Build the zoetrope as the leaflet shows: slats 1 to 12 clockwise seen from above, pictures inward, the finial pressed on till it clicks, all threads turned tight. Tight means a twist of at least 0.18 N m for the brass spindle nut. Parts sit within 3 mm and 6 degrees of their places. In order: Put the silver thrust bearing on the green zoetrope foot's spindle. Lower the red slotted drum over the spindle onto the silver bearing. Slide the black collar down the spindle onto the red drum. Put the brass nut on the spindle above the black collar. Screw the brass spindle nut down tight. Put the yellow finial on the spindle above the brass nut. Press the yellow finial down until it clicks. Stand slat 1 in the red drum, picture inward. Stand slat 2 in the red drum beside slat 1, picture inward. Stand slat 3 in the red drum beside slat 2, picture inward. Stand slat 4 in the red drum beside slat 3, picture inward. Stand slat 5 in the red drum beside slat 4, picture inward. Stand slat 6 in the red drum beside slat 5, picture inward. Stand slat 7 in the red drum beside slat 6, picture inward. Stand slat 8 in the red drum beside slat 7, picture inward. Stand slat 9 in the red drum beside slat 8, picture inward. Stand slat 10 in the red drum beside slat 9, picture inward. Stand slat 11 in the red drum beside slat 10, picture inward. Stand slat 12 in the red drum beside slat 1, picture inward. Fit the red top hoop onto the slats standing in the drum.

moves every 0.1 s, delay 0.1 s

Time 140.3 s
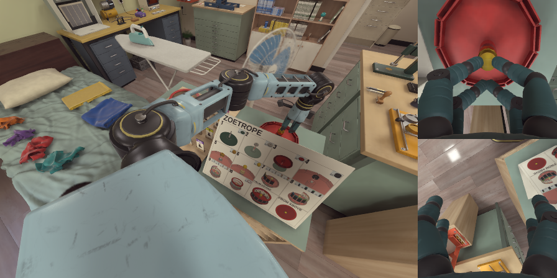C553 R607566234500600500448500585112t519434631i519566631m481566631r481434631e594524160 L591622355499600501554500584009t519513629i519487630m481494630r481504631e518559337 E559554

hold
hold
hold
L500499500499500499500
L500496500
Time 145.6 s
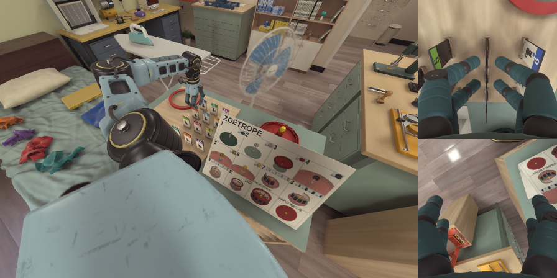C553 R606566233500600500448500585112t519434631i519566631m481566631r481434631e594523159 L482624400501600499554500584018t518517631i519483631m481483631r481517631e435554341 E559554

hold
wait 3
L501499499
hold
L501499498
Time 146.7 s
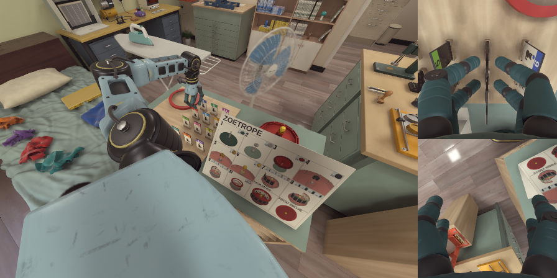C553 R606566233500600500448500585112t519434631i519566631m481566631r481434631e594523159 L481624400500600500554500584018t518517631i519483631m481483631r481517631e435554341 E559554

L499516500
L499525500
L499529500t500496500i500505500m500504500r500495500
L499524499
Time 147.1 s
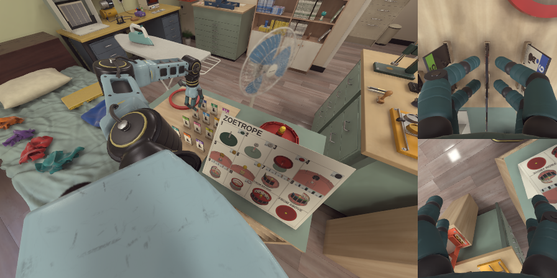C553 R606566233500600500448500585112t519434631i519566631m481566631r481434631e594523159 L481629400500600499554500584018t518517631i519483631m481483631r481517631e436554342 E559554

L499516499501500500500t500496500i500505500m500504500
Lt500496500i500505500m500504500r500495500
Lt500496500i500505500m500504500r500495500
L500500498t500496500i500505500m500504500r500495500
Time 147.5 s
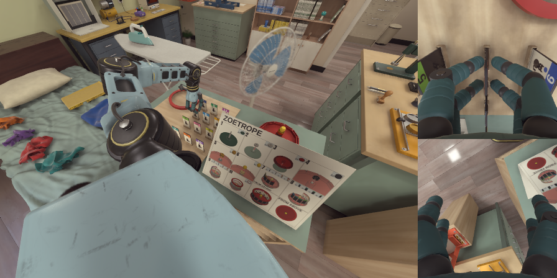C553 R606566233500600500448500585112t519434631i519566631m481566631r481434631e594523159 L481635400500600500554500584006t518512631i519489631m481488631r481511631e437554343 E559554

Lt500496500i500505500m500504500r500495500
Lt500495500i500501499m500504500r500495500
Lt500499500i500502499m500501500r500499500
Lt500494497i500512494m500510496r500490495
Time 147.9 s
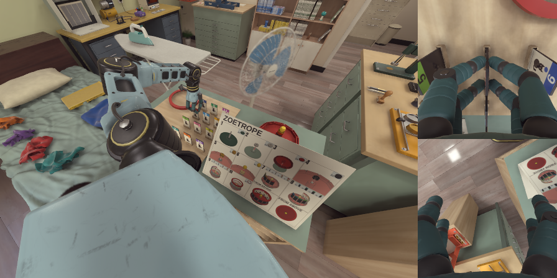C553 R606566233500600500448500585112t519434631i519566631m481566631r481434631e594523159 L481635400500600500554500584001t518508631i519491632m481490631r481508632e437554343 E559554

Lt500489493i500522488m500519489r500481489
L499498499t500485491i500527484m500525485r500476485
L499487499i500526485m500523486
L499474499t500486493
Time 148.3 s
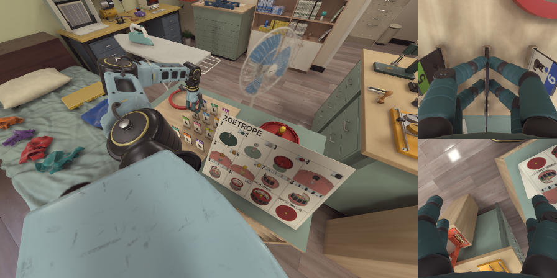C553 R606566233500600500448500585112t519434631i519566631m481566631r481434631e594523159 L481635400500600500554500584000t518507630i519493631m481492630r481506631e437554343 E559554

L500455499i500525486
L501439498
L502433498500499500500
L505435497500498500500
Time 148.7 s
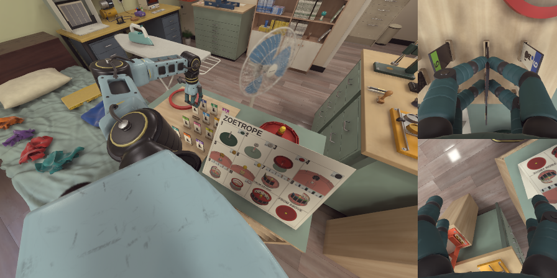C553 R606566233500600500448500585112t519434631i519566631m481566631r481434631e594523159 L481621400500600501554499584000t518507630i519493631m481492630r481506631e435554341 E559554

L514450495499494501500
L525466493499490501500
L541484489499484501500
L554495486500479500500
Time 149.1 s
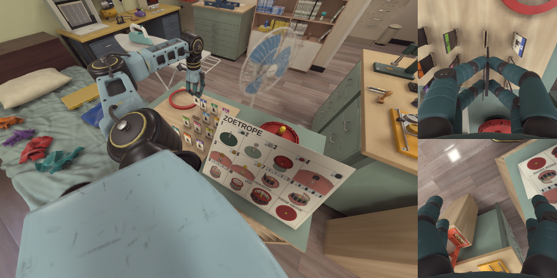C553 R606566233500600500448500585112t519434631i519566631m481566631r481434631e594523159 L486607399500600500548500588000t518507630i519493631m481492630r481506631e435553341 E559554

L563502483500475500500
L566505481500473500500
L567506481500472500500
Re500499501 L568507481500472499500e545487517
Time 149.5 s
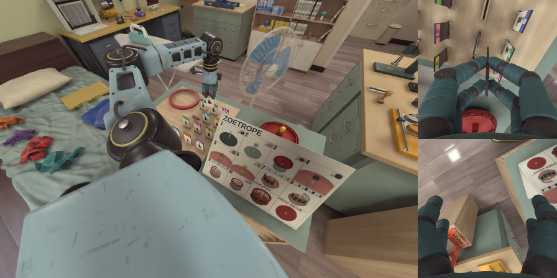C553 R606566233500600500448500585112t519434631i519566631m481566631r481434631e593523159 L504607395499600500524500597000t518507630i519493631m481492630r481506631e443550346 E559554

L568507481500472499500
L569506481500472499500
L568506482501472499500
L568506481501472499500
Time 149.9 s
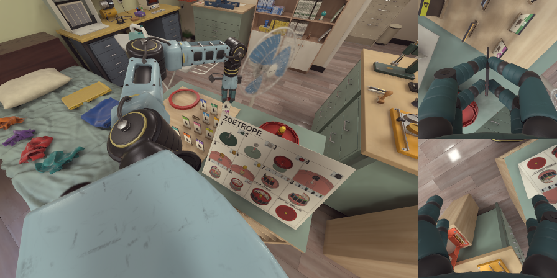C553 R606566233500600500448500585112t519434631i519566631m481566631r481434631e593523159 L525610389499600500495500600000t518507630i519493631m481492630r481506631e457546351 E559554

L568506481501472499500
L569506481500472499500
L569506481500472499500
L568507482500473499500
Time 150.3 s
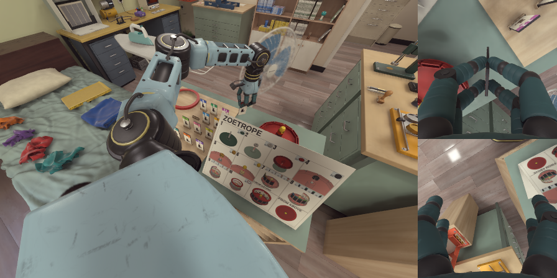C553 R606566233500600500448500585112t519434631i519566631m481566631r481434631e593523159 L546612384499600500466500594000t518507630i519493631m481492630r481506631e475544353 E559554

L563507483501475499500
L555507485501478499500
L541509488501483499500
L527512492501489499500
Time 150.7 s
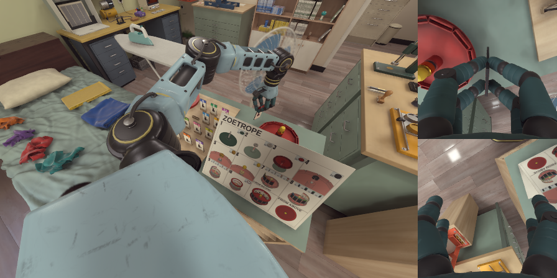C553 R606566233500600500448500585112t519434631i519566631m481566631r481434631e593523159 L565614379499600499442500582000t518507630i519493631m481492630r481506631e494546350 E559554

L514511496
hold
L501503499
hold
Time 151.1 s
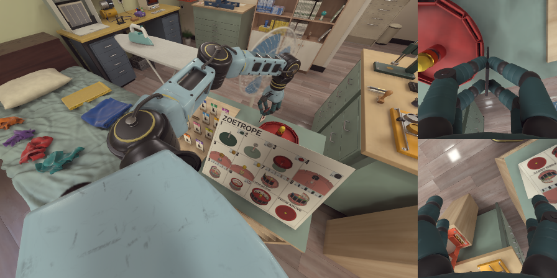C553 R606566233500600500448500585112t519434631i519566631m481566631r481434631e593523159 L570617378499600500437500578000t518507630i519493631m481492630r481506631e502548347 E559554

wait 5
L498500499
hold
hold
L498499499
hold
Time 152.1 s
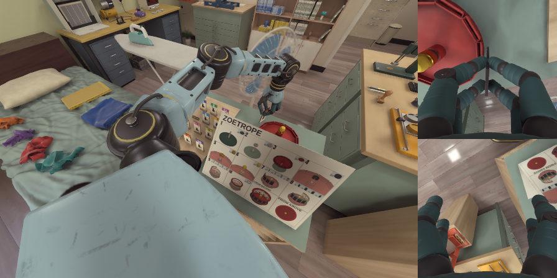C553 R606566233500600500448500585112t519434631i519566631m481566631r481434631e593523159 L570618378500600500437500578000t518507630i519493631m481492630r481506631e501548347 E559554

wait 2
L500499498500499500500
L501500496
L502501494500498499500
L503502493500498499500
L503502493500498499500
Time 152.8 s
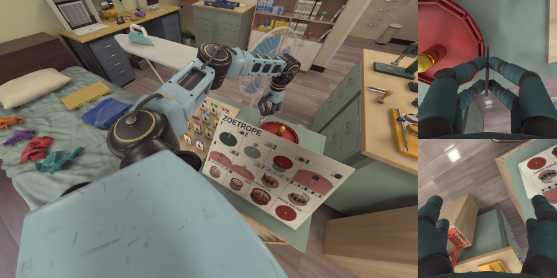C553 R606566233500600500448500585112t519434631i519566631m481566631r481434631e593523159 L571618377500600500436500577000t518507630i519493631m481492630r481506631e501548347 E559554

L503502493499498499500
L502503493499498499500
L502504494500498499500
L501505496
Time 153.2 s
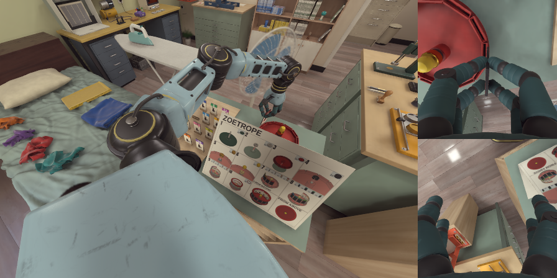C553 R606566233500600500448500585112t519434631i519566631m481566631r481434631e593523159 L572619376501600500434501575000t518507630i519493631m481492630r481506631e502548347 E559554

L500506497
L499506498
L499507499
L499507499
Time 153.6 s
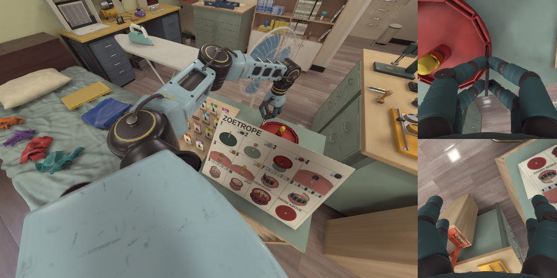C553 R606566233500600500448500585112t519434631i519566631m481566631r481434631e593523159 L573621375501600500434501575000t518507630i519493631m481492630r481506631e502549347 E559554

L499507499
L499507499
L499507499
L499506499i500524486m500524486
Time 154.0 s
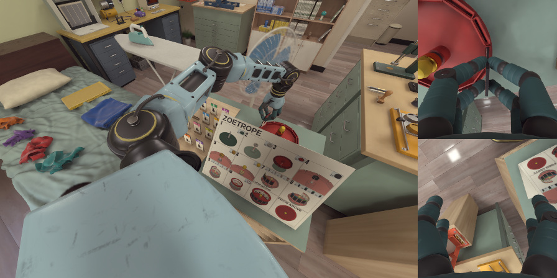C553 R606566233500600500448500585112t519434631i519566631m481566631r481434631e593523159 L573623375501600500434501575000t518507630i519493631m481492630r481506631e502550347 E559554

L499505500
hold
hold
hold
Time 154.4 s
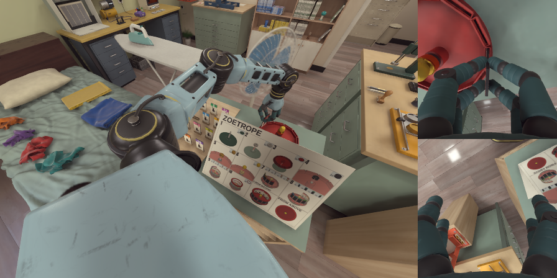C553 R606566233500600500448500585112t519434631i519566631m481566631r481434631e593523159 L573625375501600500434501575000t518507630i519493631m481492630r481506631e503551346 E559554

L494499495500492500500
L490499490500484500500
L486499486500478500500
Re501501501 L486499484500475500500e485491506
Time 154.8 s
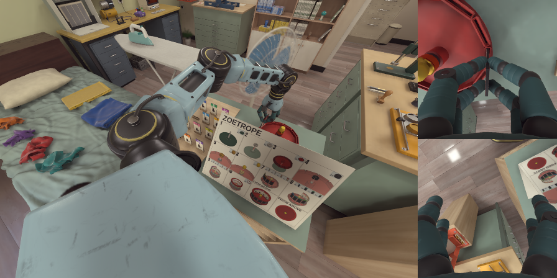C553 R606566233500600500448500585112t519434631i519566631m481566631r481434631e593523159 L571625373501600500425501566000t518507630i519493631m481492630r481506631e499550348 E559554

L486499483500474500500
L487499482499474500500
L489500481499474500500
L490500482499476500500t500490496i500518491m500518490r500482490
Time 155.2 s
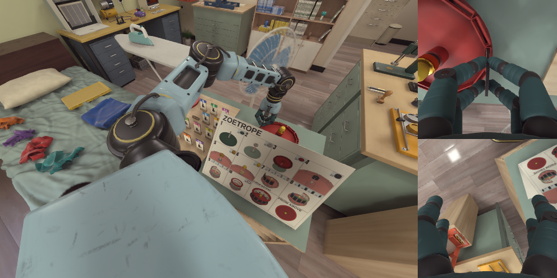C553 R606566233500600500448500585112t519434631i519566631m481566631r481434631e593524159 L567625368501600501410501543000t518507630i519493631m481492630r481506631e495547350 E559554

L493499486500482500500t500497498i500506497m500507497r500494497
Lt500501500i500499500m500499500r500501500
Lt500503500i500497500m500497500r500503500
Lt500504500i500495500m500495500r500505500
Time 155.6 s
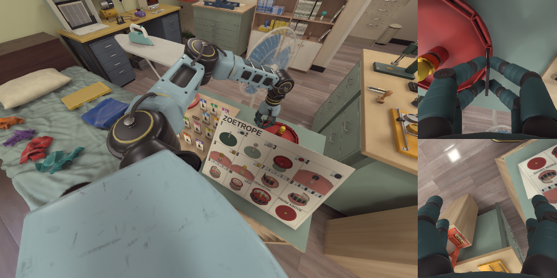C553 R606566233500600500448500585112t519434631i519566631m481566631r481434631e593524159 L566625364502600501404501529001t518509630i519492631m481490631r481508631e493547350 E559554

Lt500508500i500491500m500492500r500510500
Lt500506500m500494500r500508500
Li500495500r500505500
Lt500501501
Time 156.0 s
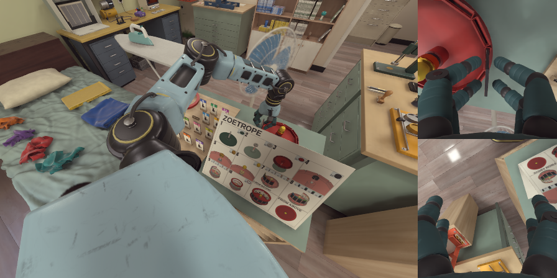C553 R606566233500600500448500585112t519434631i519566631m481566631r481434631e593524159 L565625364501600501404501529016t518516630i519484631m481484631r481516631e493547350 E559554

hold
hold
L499489499
L499477499
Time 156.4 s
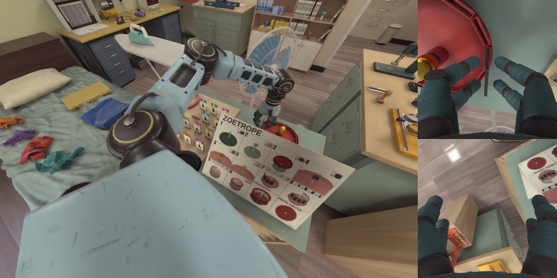C553 R606566233500600500448500585112t519434631i519566631m481566631r481434631e593524159 L565625364501600501404501529018t518517631i519483631m481483631r481517631e492546350 E559554

L497462500500501500500
L494455502500502500500
L488461507500506500500
L479473513500510500500
